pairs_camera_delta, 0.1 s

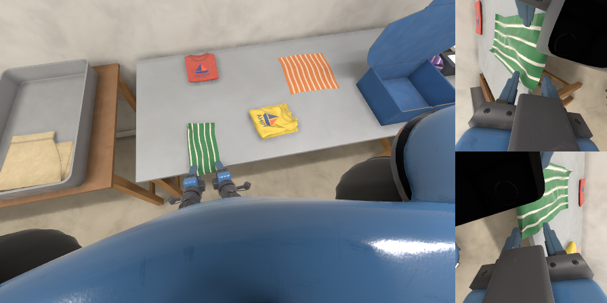R -40 79 821, -26 -45 85, -7 -87 -48, 49. L -141 96 810, -6 -48 88, 17 86 48, 49. Base. Camera 1594, 0 -40 -92

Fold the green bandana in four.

R: position x=+0 y=+0 z=+0 grip=-3 | L: position x=+0 y=+0 z=+0 rotation rx=-0.1 ry=+0.0 rz=+0.0 grip=-1 | base forward=+0 left=+0 turn_left=+0.0
